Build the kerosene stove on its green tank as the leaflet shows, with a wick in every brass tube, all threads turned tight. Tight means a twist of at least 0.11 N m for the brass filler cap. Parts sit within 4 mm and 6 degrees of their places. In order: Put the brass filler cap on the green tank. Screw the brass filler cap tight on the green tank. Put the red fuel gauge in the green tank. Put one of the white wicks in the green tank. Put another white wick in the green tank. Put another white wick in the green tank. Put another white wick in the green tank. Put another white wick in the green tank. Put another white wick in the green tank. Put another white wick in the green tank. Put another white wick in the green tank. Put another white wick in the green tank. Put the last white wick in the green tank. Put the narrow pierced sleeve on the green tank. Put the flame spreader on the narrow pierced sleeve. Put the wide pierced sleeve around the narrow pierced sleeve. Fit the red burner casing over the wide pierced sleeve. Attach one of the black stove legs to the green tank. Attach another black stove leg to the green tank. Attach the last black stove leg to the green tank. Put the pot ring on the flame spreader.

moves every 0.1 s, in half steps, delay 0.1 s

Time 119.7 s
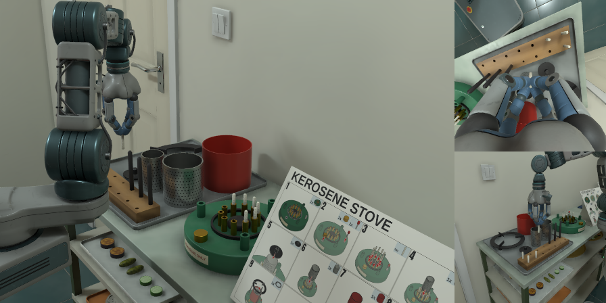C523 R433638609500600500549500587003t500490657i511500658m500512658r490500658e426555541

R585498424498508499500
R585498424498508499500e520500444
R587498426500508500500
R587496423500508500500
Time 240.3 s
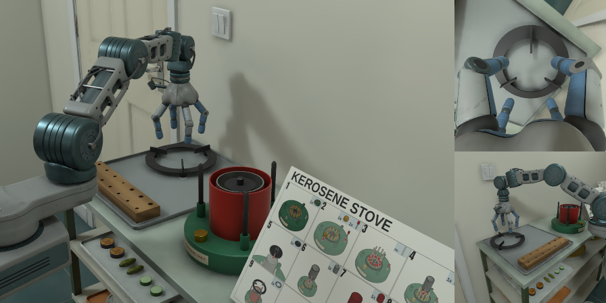C523 R467658656500600500592500538112t500434657i565500658m500565658r435500658e438584590

hold
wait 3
R500518500
R500538500
R500552500
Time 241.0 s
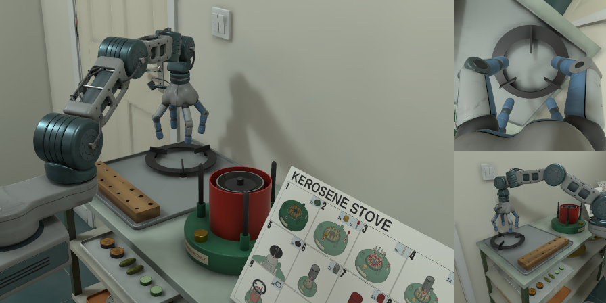C523 R467660656500600501592500539112t500434657i565500658m500565658r435500658e439585591

R501556503
R499558502
R499558502500502500500
R500548500
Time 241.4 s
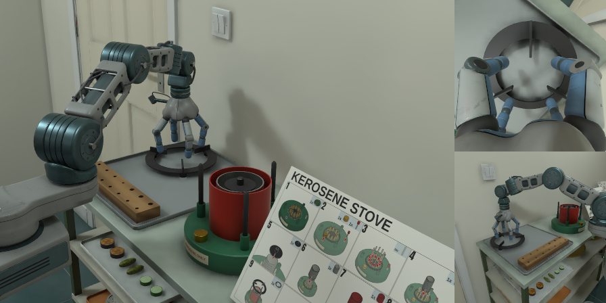C523 R467671657500600500592500539112t500434657i565500658m500565658r435500658e439588592

R500536500
R500520500
hold
hold
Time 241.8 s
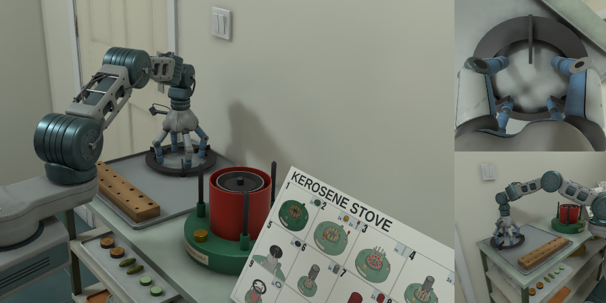C523 R467679657500600500593500538112t500434657i565500658m500565658r435500658e440592594

hold
hold
Rt500494500i507500500m500506500r494500500
Rt500482500i519500500m500518500r482500500
Rt500482500i520500500m500519500r481500500
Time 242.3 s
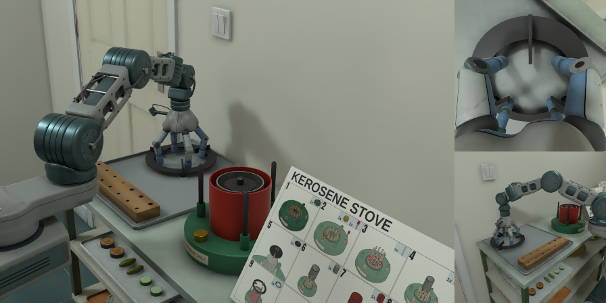C523 R467679657500600500593500538118t500431658i568500658m500568658r432500658e440591594

Rt500487499
Rt500489498i512500498m500513498r488500498
Rt500487498i514500497m500515497r486500497
Rt500485497i516500496m500517496r484500496
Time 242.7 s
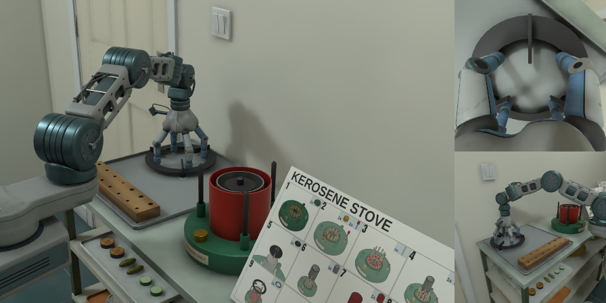C523 R467679657500600501593500538131t500424659i575500660m500574660r425500660e440591593

Rt500483496i518500495m500520495r482500496
Rt500481495i520500494m500522494r480500495
Rt500479494i522500493m500524493r478500494
Rt500478493i524500493m500526492r476500493
Rt500476492i526500492m500528491r474500492
Rt500474491i528500490m500530489r472500490
Rt500472490i530500489m500532488r470500489
Rt500471489i532500488m500534487r468500488
Rt500469488i533500487m500537486r466500487
Rt500467487i535500486m500539485r464500486
R500498500t500466486i537500485m500540484r462500485
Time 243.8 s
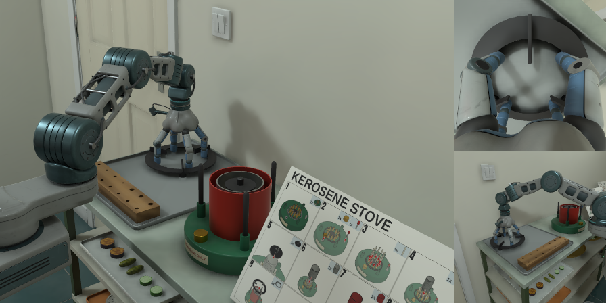C523 R467678657500600500593500538132t500424660i575500660m500574660r425500660e440591594

R501474498t500464485i539500484m500542482r461500483
R502444497t500462484i541500483m500544481r459500482
R505414489500500500500t500461483i542500481m500546479r457500481
R508400477t500459482i544500480m500548478r455500480e499456468
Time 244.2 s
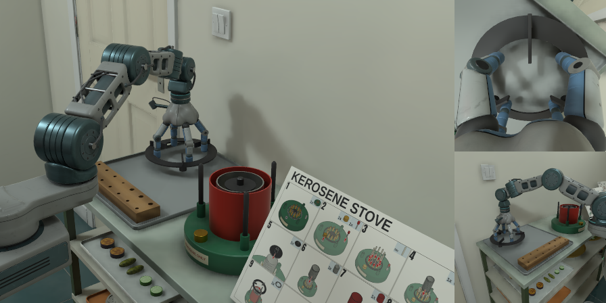C523 R467668656500600500593500538132t500424660i575500660m500574660r425500660e439587591

R515400459i546500479m500550476r454500478e505452456
R520408444t500458482i547500478m500551475r452500477
R526420428t500458481i549500476m500552474r450500475
R530434417i550500475m500553473r449500474
